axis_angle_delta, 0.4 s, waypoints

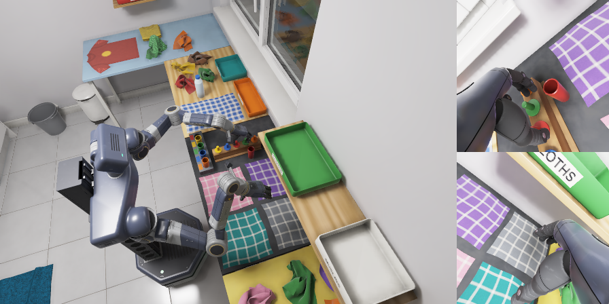R 558 -193 273, 0 0 -100, 100 0 0, 96, tips 15 -12 123, 21 106 124, 4 106 125, -13 107 122, -28 104 102. L 626 198 140, -1 1 -100, -100 0 1, 64, tips 15 -7 124, 24 -86 126, 6 -86 125, -10 -41 66, -21 -39 60. Base. Camera 361 -652 1338, 12 56 -82, 95 -29 -6

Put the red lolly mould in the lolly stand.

right position: 0.0 -0.1 0.0; rotation: 0.98 -0.11 0.18 0.1
left position: 5.0 -3.1 -2.8; rotation: -0.89 -0.45 0.09 0.5; gripper: 6.5; thumb: 0.0 0.0 0.0; index: 0.0 0.0 0.0; middle: 0.0 0.0 0.0; little: -0.1 0.0 -0.1
base: 0.0 0.0 0.0
